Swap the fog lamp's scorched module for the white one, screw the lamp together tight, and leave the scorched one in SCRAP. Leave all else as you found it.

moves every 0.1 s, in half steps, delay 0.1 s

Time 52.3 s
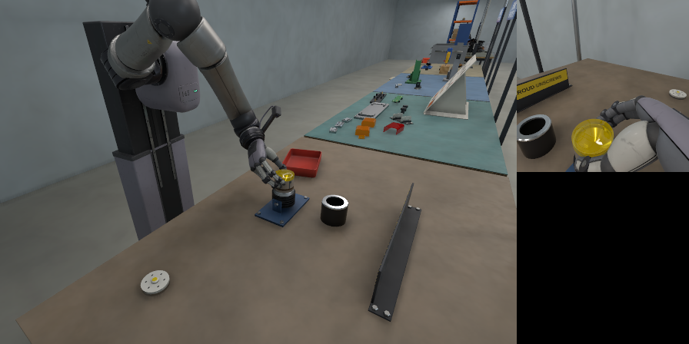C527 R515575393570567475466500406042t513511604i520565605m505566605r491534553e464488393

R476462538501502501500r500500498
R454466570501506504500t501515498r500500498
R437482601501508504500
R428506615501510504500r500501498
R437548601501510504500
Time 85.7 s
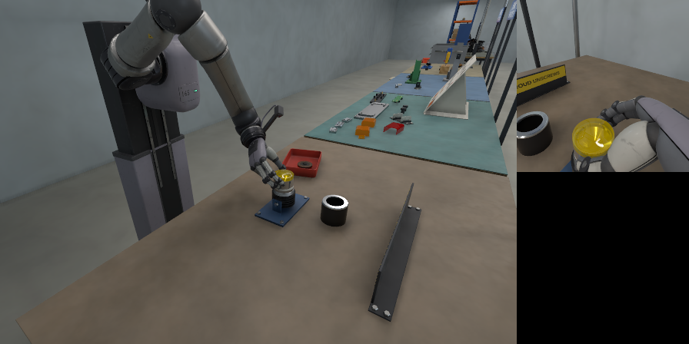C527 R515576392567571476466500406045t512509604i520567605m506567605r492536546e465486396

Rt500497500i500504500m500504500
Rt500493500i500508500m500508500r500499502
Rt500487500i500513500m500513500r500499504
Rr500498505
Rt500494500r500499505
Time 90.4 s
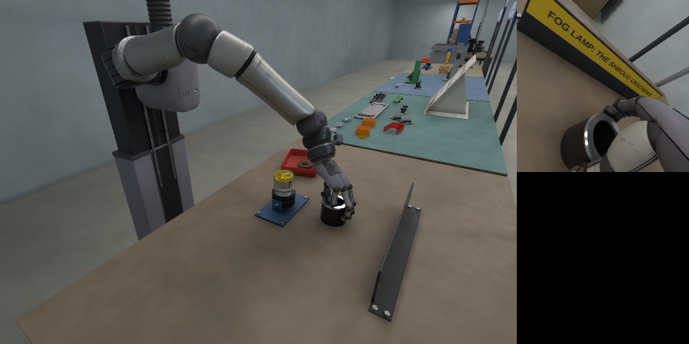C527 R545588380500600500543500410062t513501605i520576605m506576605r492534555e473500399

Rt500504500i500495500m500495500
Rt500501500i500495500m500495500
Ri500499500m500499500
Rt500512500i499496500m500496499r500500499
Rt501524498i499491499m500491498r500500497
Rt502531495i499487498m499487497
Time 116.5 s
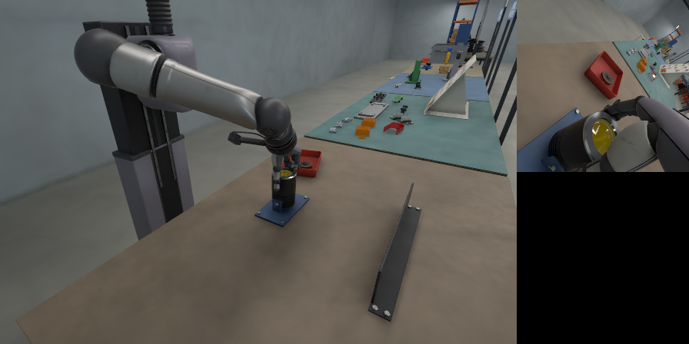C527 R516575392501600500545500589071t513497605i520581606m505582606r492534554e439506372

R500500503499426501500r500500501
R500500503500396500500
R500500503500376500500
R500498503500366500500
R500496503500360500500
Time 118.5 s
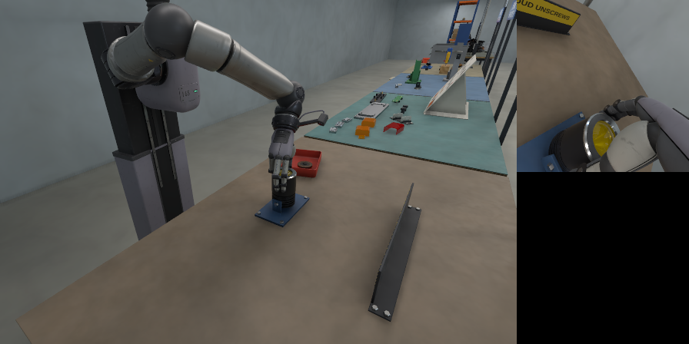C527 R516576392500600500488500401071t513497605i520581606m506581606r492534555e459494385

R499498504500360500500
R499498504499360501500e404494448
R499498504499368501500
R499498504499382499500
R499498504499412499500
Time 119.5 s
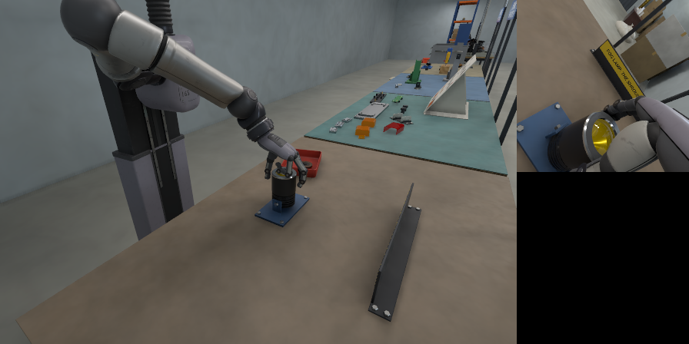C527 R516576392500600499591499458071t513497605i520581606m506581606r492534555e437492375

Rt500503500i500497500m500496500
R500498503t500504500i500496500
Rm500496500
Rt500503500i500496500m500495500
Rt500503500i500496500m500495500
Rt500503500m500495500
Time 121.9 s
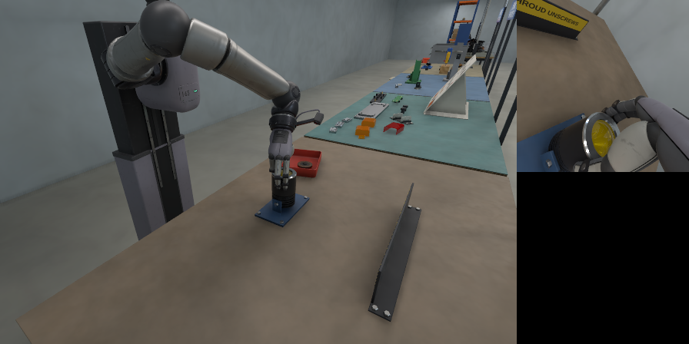C527 R516576392501600500459500409052t512506605i520570605m505571605r492534548e464497389

R500498503500642500500t504531494r500501499
R500500503500642500500
R500500503500640500500e528544520
R500498503500640500500
R501498501500640500500
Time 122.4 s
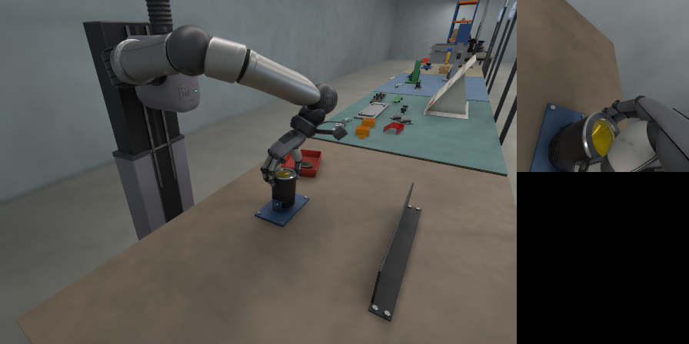C527 R516576392500600500402500482052t512506605i520570605m505571605r492535547e471506394

R501498501501640499500
R500498500501640499500
R500500500500640500500
R500500500500640500500
R500498500500642500500
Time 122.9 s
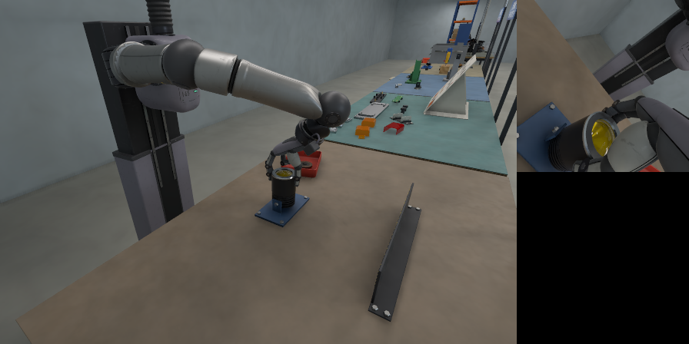C527 R516576392500600500429500570052t513506605i520571605m505571605r492535547e466511388

R500498500500640500500
R500498500500630500500
R499498501500616500500
R499498501500600500500
R499498501500588500500
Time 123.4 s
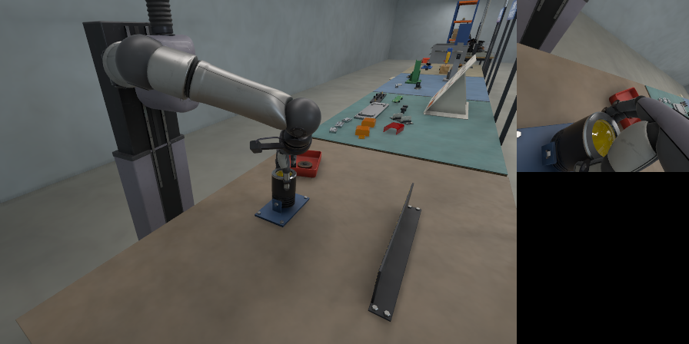C527 R516576392500600500507500600051t510507604i521571605m506571605r492535547e449507376

R500498500499574499500
R501498501499562499500t510530495m499482496r499501499
R501498501499542499500
Rt514530495i496484498
Rt517530494m497481495
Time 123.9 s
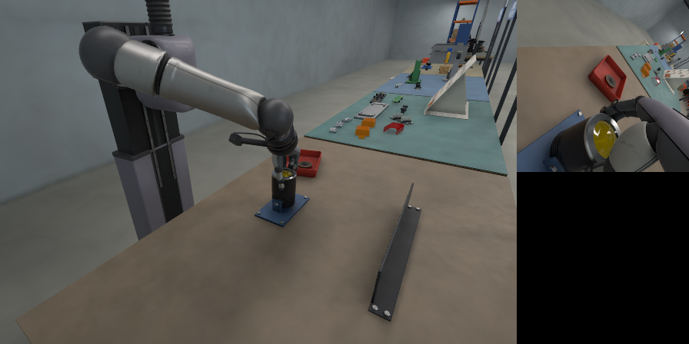C527 R516576393500600501543500590051t504507604i522570605m507571605r491536547e441505372

R500498500499506499500t518531494
R500498500t519531494
hold
Rt510516499i497492499m499491498
Rt499500500i500499500m501500500
Rt499499500i500501500m500501500
Rt500497500i500502500m500502500
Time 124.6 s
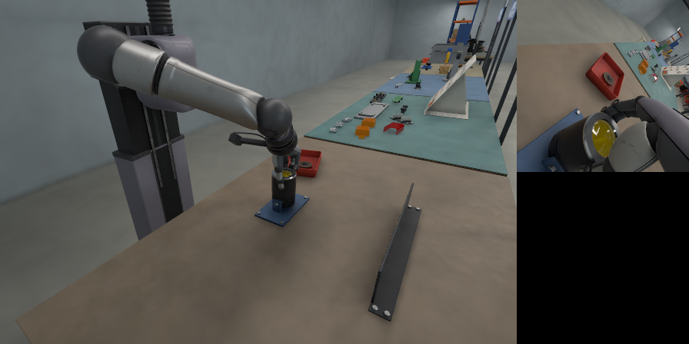C527 R516576392500600500544500590053t505506604i522571605m507573605r491536547e440505372

Rt500497500i500503500m500503500
Rt502493500i499507500m500507500r500499502
Rt504488500i498514500m499514500r500499504
Rt506490500i498510500m499510500r500499504
Rt505495500m499504500r501499505
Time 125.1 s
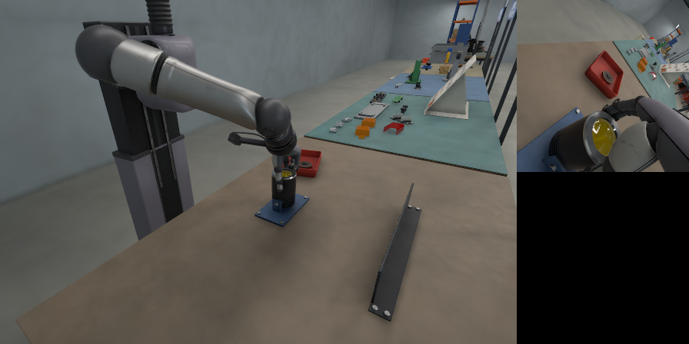C527 R516576392500600500545500589077t508495604i521585606m506584606r491535549e440504372

Rr501499504
R500482503r500499504
R500450503t501501500
R489418508
R469398517t501500500r500500501
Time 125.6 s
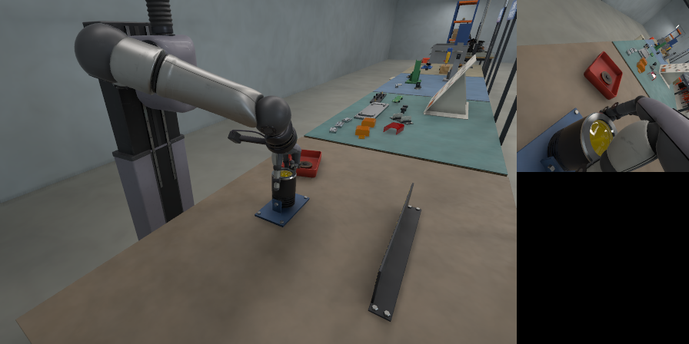C527 R516572392500600500545500589078t512494604i520584606m505586606r491534555e438502372

R439400529
R412418542
R402440546
R408460546e407500491
R430476537e429510494
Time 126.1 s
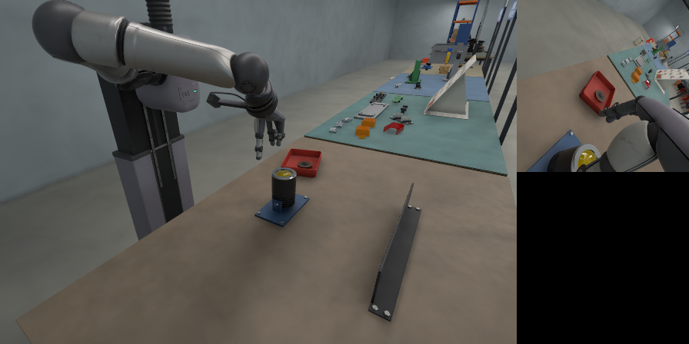C527 R505556397501600500545500589079t512493604i520584606m505586606r491534556e425496371

R459488524
hold
hold
hold
hold
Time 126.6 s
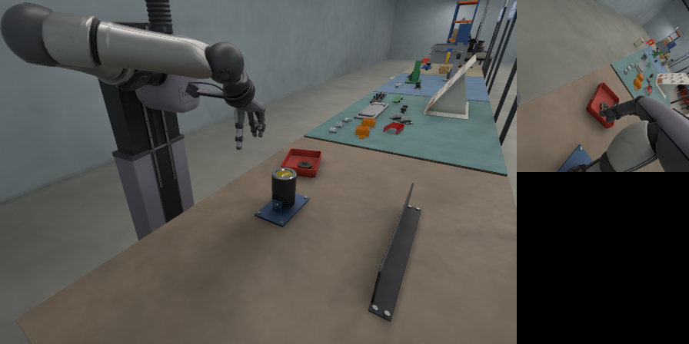C527 R496553402500600500545500589079t512493604i520584606m505586606r491534556e416497370

hold
hold
hold
hold
hold
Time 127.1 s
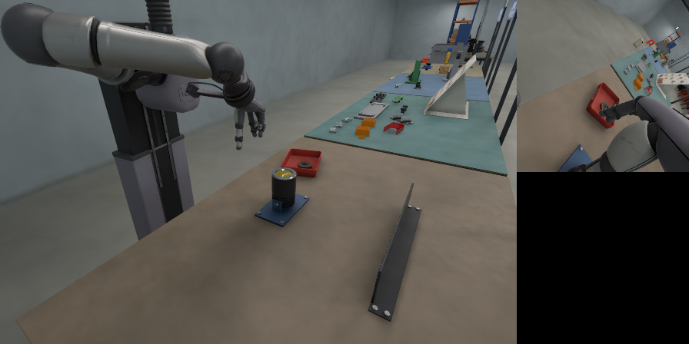C527 R496553402500600500545500589079t512493604i520584606m505586606r491534556e416497370

hold
hold
hold
hold
hold
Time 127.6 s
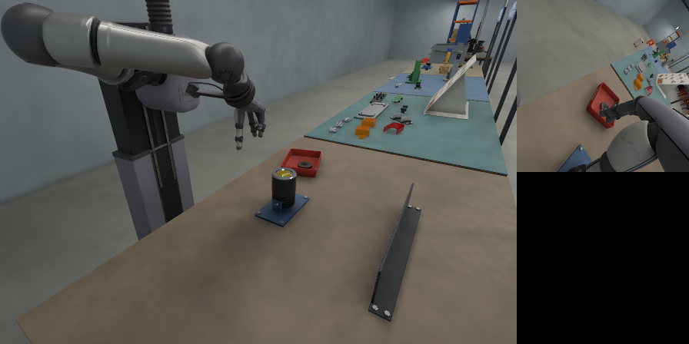C527 R496553402500600500545500589079t512493604i520584606m505586606r491534556e416497370

done
